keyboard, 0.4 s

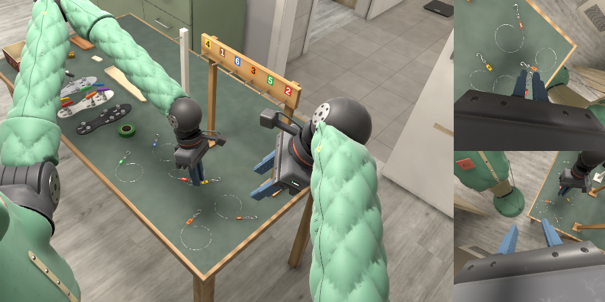R 91 567 486, -49 85 18, 14 -12 98, 49. L -38 853 731, 17 96 -20, -40 -12 -91, 14. Camera 1006, 4 71 70, 100 -5 0

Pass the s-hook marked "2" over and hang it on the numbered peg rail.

R> d4 f20 w33 i4 e7 j14 x20 L> d30 r51 s14 k10 e2 l11 x13
